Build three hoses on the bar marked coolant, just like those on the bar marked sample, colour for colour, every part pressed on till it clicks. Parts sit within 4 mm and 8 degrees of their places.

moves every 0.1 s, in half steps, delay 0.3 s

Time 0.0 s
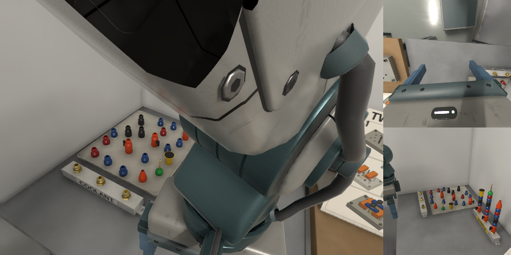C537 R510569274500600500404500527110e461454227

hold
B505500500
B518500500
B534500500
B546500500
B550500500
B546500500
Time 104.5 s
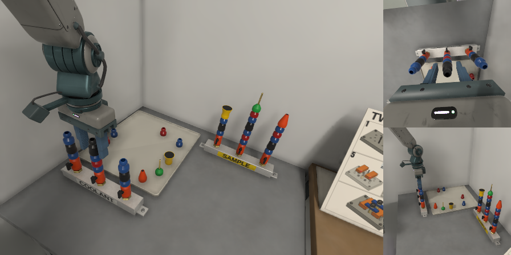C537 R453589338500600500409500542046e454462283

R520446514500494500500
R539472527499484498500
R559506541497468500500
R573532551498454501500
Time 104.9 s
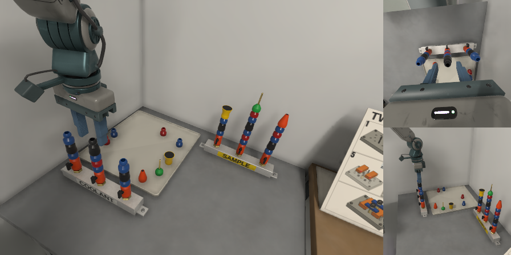C537 R454578339500600501409499541046e455459276

R580548553500444500500
R580556553502440499500
R577560553502438499500
R577562553500440500500e549550569
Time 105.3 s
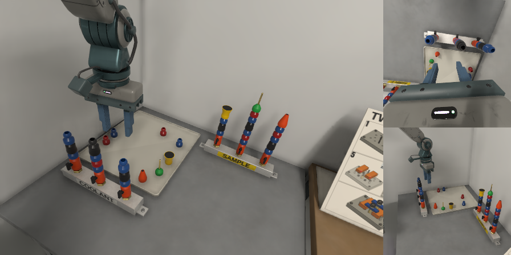C537 R467580348499600500401499515046e459461282

R575562551500446500500
R570562548500454500500
R561558540502466499500
R547552531502480499500
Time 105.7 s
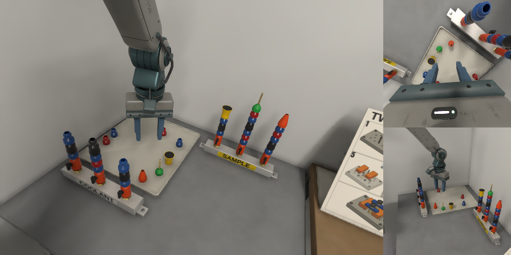C537 R484593360500600499404499471046e470471297

R528538521502492499500
R513526512
R505512503
R502504499
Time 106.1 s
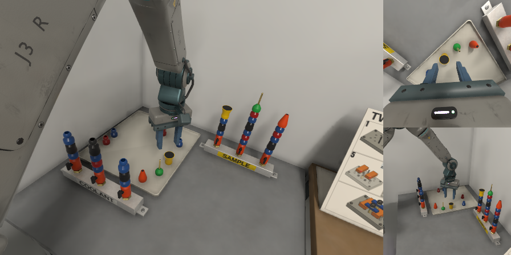C537 R496605368500600500413500451046e480482308

hold
hold
hold
R500508500
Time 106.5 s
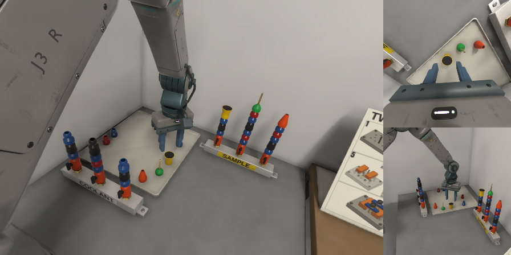C537 R497608369500600500413500451046e481485310

R498520501
R498538501
R500552503
R500558500
R500552500
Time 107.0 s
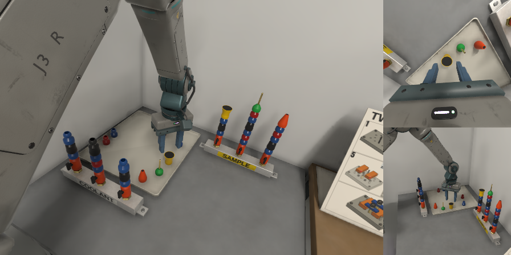C537 R497610369500600500413500451046e481486311

R500536500
R500522500
hold
hold
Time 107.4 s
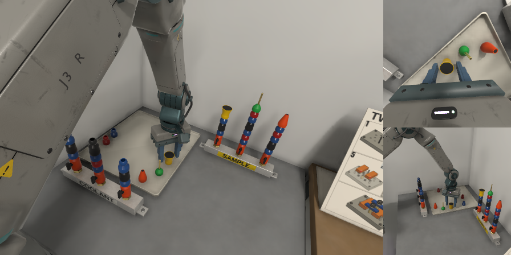C537 R496621369500600500413500451046e483493317

hold
R502500499500498500460
R502500499500498500460
R499500498500500500460
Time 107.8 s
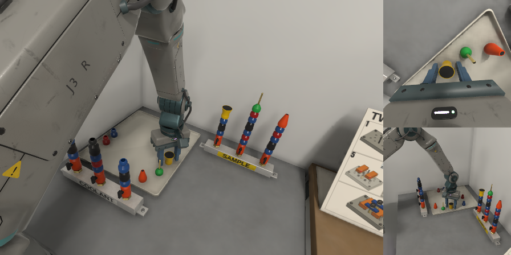C537 R496624369500600500413500451046e483495318

R499500498500500500490
R500500500500500500490
R500500500500500500490
R500500500
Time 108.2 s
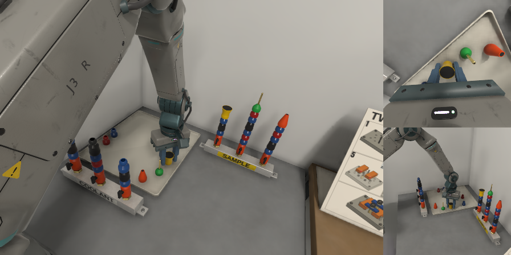C537 R496624369500600500413500451032e483495318

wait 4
R499488498
R493470498
R478448493500502500500
R460432487500504500500
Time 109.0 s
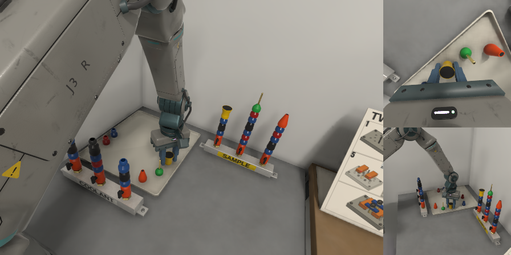C537 R496624369500600500413500450032e483495318

R439426481500506500500
R424428476498508501500
R416434472498510501500
R412440470500512500500
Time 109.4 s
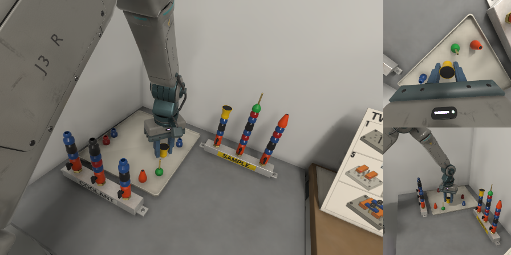C537 R490612367500600501412501452032e479487313

R410444469500512500500
R409444470498512501500
R409444470498514501500
R409446470500514500500
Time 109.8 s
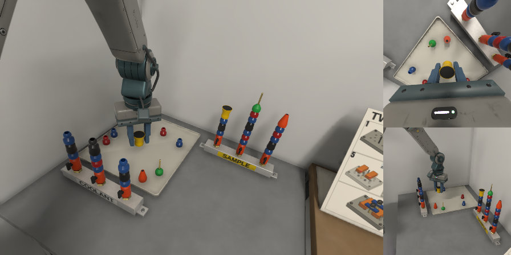C537 R472598361500600501409501459032e468475303

R407448469500512500500
R410452469498510501500
R418460472498508501500
R431472478
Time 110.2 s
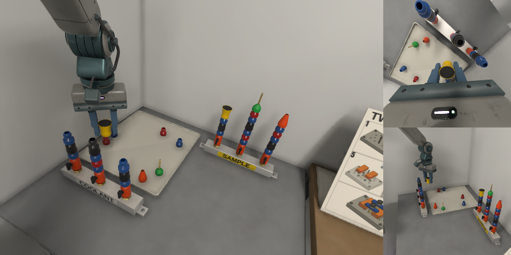C537 R452586354500600501405501469032e457467292

R453490485500502500500
R475504492
R490506498
hold
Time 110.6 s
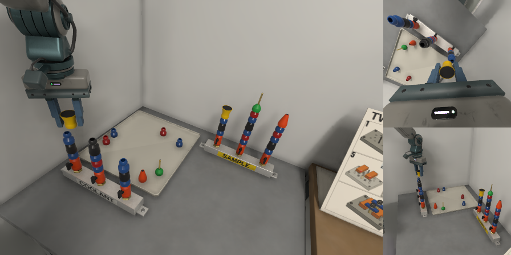C537 R436578348500600500404500473032e451463284

hold
R502500499
hold
hold
R500510500
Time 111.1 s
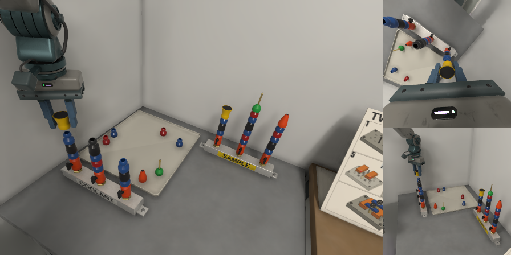C537 R433579348500600500404500474032e450463283

R500520500
R501522502
R501520502
R500518500501500502500
R500516500
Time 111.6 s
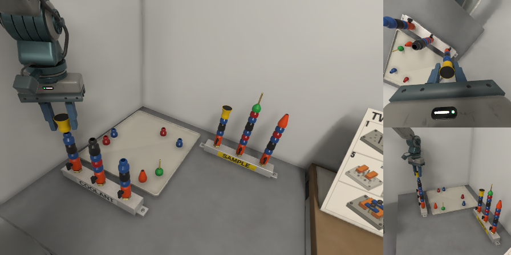C537 R434581347500600500404500474032e449463285

R500514500
R500512500
hold
hold
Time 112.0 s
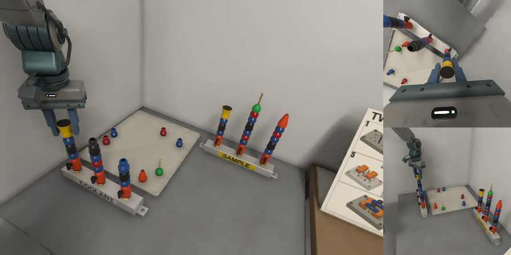C537 R434585348500600500404500474032e449464287

R500504500498500501514
R500500500498500501512
hold
R500494500
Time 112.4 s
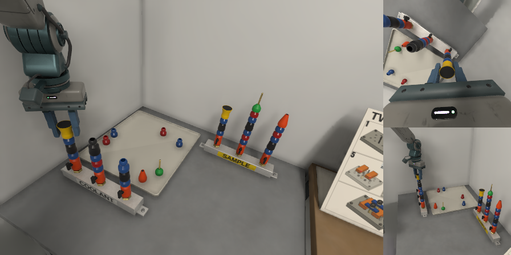C537 R434586348500600501404500474032e449465288

R500486500
R500474500
R500454500
R501440504
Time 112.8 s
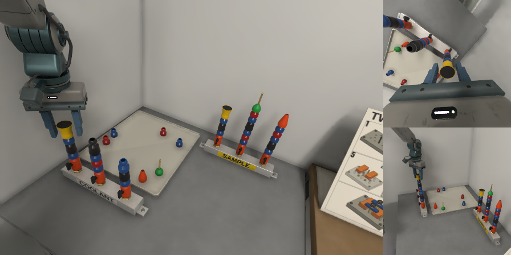C537 R434586348500600500404500474044e449465288

R505450515503498500500
R509474532503494500500
R511510553507486502500
R512540569511478504500
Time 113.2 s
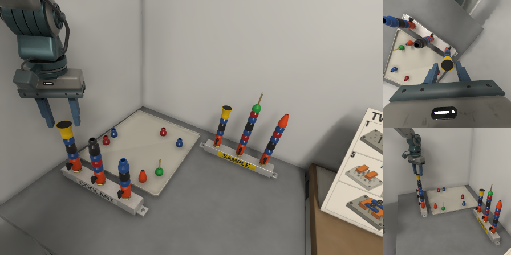C537 R434577348499600500404500474044e450462282

R514562575512472505500
R515572576514470507494
R514578575514472507500
R513580571514474507500
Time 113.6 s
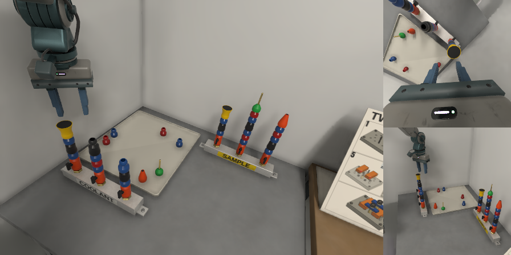C537 R436577358498600505407500464044e452465288

R511584565511478507500
R510586557510482505500
R508578543505490503500
R505566527504496502500
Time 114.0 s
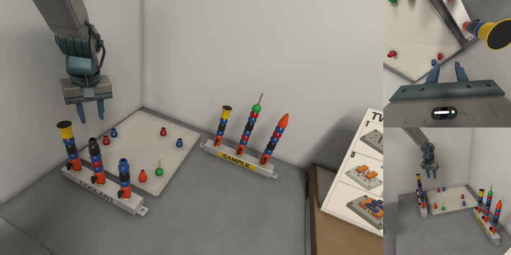C537 R439594374491599513416500445038e457475304

R503548516
R501530507
R500512500500500500500
hold
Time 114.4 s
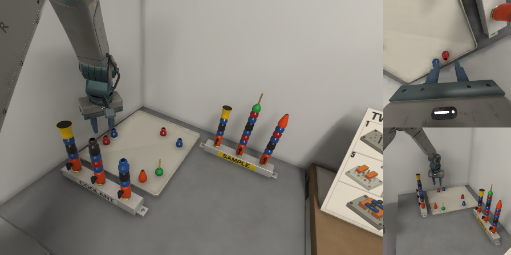C537 R440610384487598516421500438038e461488317

hold
R500500500
hold
hold
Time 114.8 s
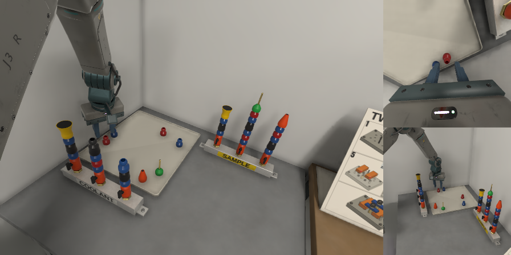C537 R440614385487598516421500438038e461491319

R500510500
R500520500
R500534500
R500542500
R502534499
R500522500
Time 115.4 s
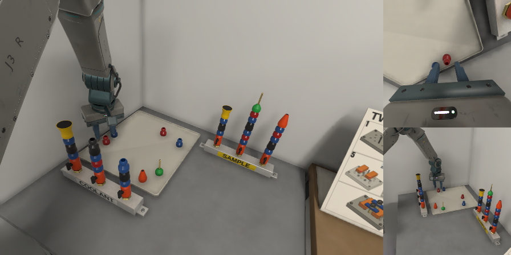C537 R440616385487598516421500438038e461492320

R500510500
hold
hold
R502498499500500500462
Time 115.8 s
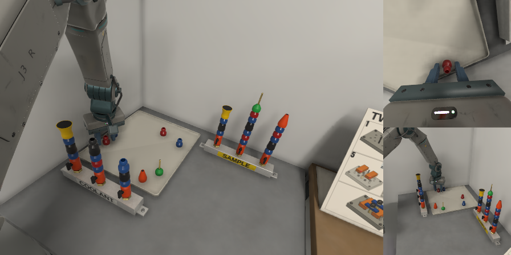C537 R440623385487598516421500438038e461496323

hold
R500500500
hold
hold
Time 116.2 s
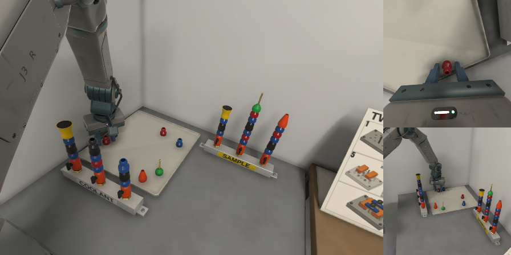C537 R440624385487598516421500438037e461497323

hold
R500488500
R502470499
R507444489500502500500
R513426475500504500500
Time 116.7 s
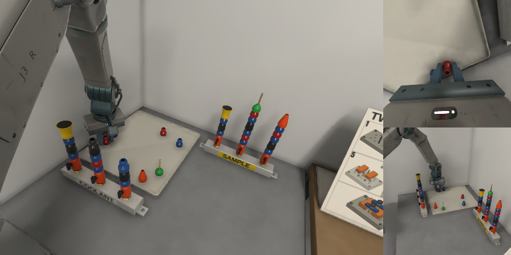C537 R440624385487598516421500438024e461497323

R525420455500512500500
R536424438500522500500
R545432427498532501500
R547440423498536501500
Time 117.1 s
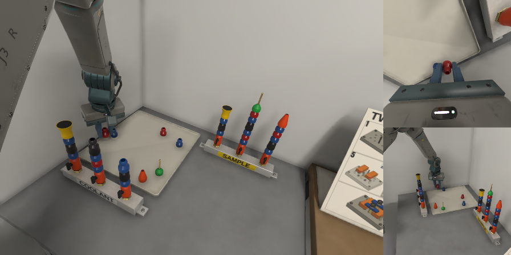C537 R442611381487598517420500440024e462488317

R547446420500536500500
R549448416499532498500
R549448413497522500500
R548448414498510501500
